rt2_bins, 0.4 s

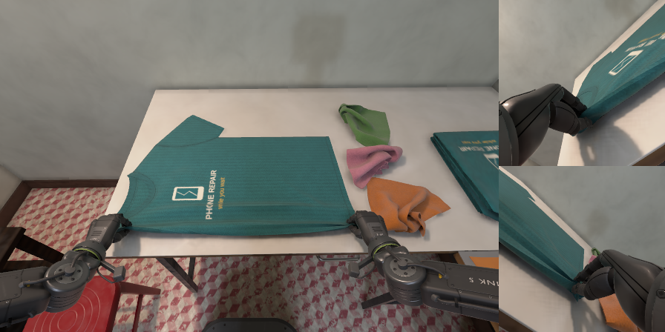R 388 -278 825, 42 0 -91, 91 1 42, 0, tips 13 32 105, 18 46 107, 2 43 106, -11 42 103, -25 44 94. L 378 333 825, 42 1 -91, -91 -2 -42, 1, tips 14 -31 105, 19 -45 106, 4 -45 106, -11 -44 103, -25 -44 94. Base. Head 0 52. Camera 127 0 1412, 62 0 -79, 0 -100 0

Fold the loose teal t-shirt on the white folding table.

0 127 127 129 128 132 130 66 127 99 131 128 152 128 129 149 128 129 145 127 129 148 126 127 128 129 128 132 128 68 128 157 130 128 105 128 127 109 127 129 109 126 131 109 125 128 128 128 128 128
